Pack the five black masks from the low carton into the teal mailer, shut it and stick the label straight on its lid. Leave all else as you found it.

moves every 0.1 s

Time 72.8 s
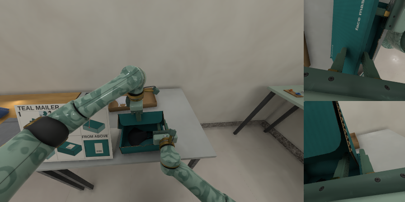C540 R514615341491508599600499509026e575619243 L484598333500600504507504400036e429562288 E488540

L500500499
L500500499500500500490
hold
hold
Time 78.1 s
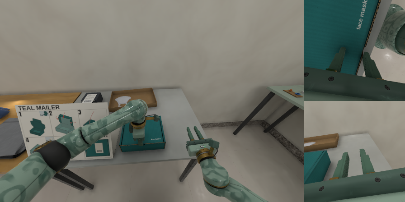C540 R552612328494509599599488507026e611601227 L485627318500600493507493400041e427581280 E488540

hold
hold
R490497512501496495522 L500496500
R478493525502491489500e501504536 L499486499e497494503
R467489538502487484500e501502554 L497471492500500500500
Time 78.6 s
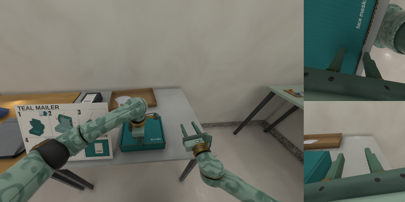C540 R545610334486508599596477515048e610602234 L485623316500600493507493400042e426579280 E488540

R459486544502484480500e498498565 L495459481501500500500
R456484547503482477500e495491570 L492453468
R456485548503481477500e494483570 L489455460500500501500
R456486549502481477500e491475570 L490462463
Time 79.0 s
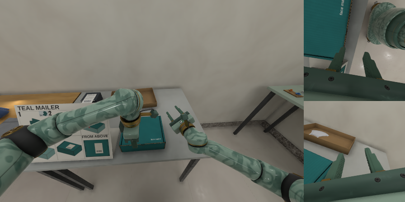C540 R526604356465512593576446536048e608599263 L481604303500600495507495400042e416566283 E488540

R458487547502481477500e489469567 L493471471499500501500
R466490538501483481500 L496485484
R476493529501487485500
R487496515500492492500
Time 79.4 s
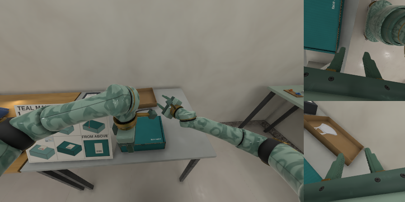C540 R513600371450520584551429548048e603587286 L480598297499600495507495400042e412558284 E488540

L500499499
R500499499
hold
hold
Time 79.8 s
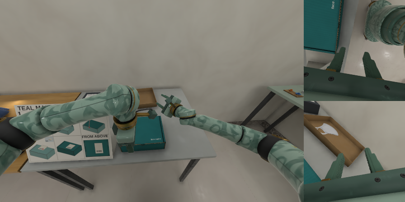C540 R513600371449521583550429549048e603585288 L480598297499600494507494400042e412558284 E488540

B502500504
B505501510
B509503517
B512504524
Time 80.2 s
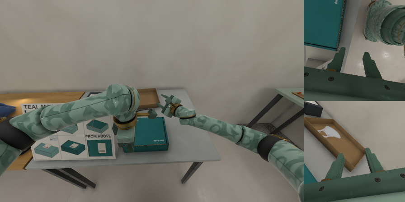C540 R513600371449521583550429549048e604585286 L480598297499600494507494400042e413558284 E488540

B515504530
B518505535
B521506540
B523506544
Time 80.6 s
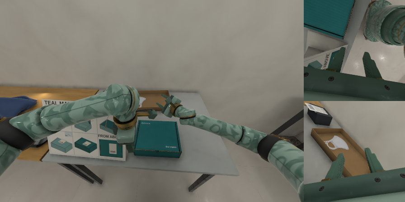C540 R513600371449521583550429549048e604585285 L480598297499600494507494400042e414558284 E488540

B523506546
B524507548
B525507548
B524507546
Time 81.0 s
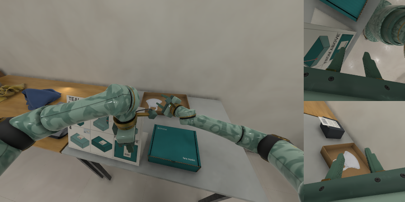C540 R513600371449521583550429549048e603585288 L480598297499600494507494400042e412558284 E488540

B523507545
B521506542
B519505538
B517505533
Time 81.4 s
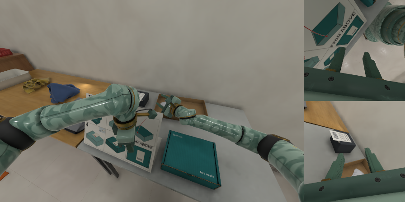C540 R513600371449521583550429549048e604585286 L480598297499600494507494400042e413558284 E488540

B514504526
R500499499 B510503519
B506502513
hold
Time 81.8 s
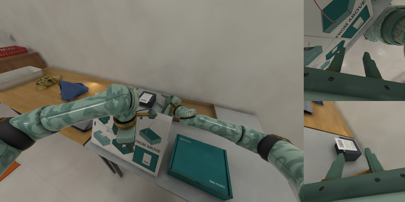C540 R513600371449521583550429549048e603585287 L480598297499600494507494400042e412558284 E488540

hold
hold
hold
hold
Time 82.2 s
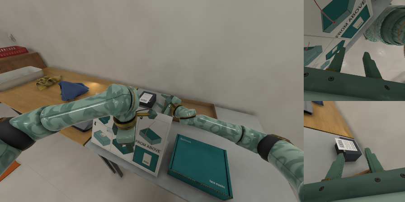C540 R513600371449521583550429549048e603585288 L480598297499600494507494400042e412558284 E488540

R492506505502500496500
R484514511503501491500
R475521517505501487500
R469527521506501484500
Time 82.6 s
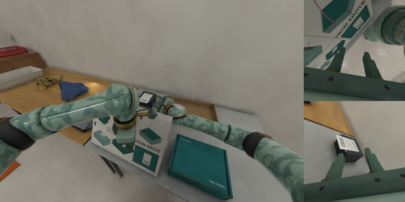C540 R504608377453524585539419544048e594588292 L480598297499600494507494400042e412558284 E488540

R466528522506501483500
R467527520505500483500
R473523516504500485500
R480517512503501489500
